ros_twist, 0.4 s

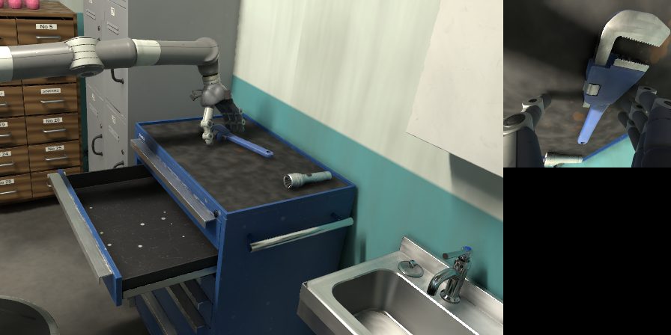R 552 -677 993, -4 -31 -95, 94 -32 7, 126, tips 0 -77 176, 30 76 177, 0 73 178, -30 72 178. Camera -962 -1060 1603, 89 16 -42, 22 -97 11

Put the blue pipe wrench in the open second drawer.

twist: {linear: {x: -0.043, y: 0.023, z: -0.012}, angular: {x: 0.25, y: -0.04, z: 0.00}}
gripper: {position: 0.108}
thumb: {thumb_x: 0.000, thumb_y: 0.019, thumb_z: -0.002}
index: {index_x: 0.000, index_y: 0.013, index_z: 0.000}
middle: {middle_x: 0.000, middle_y: 0.008, middle_z: 0.002}
ring: {ring_x: 0.000, ring_y: -0.029, ring_z: 0.000}
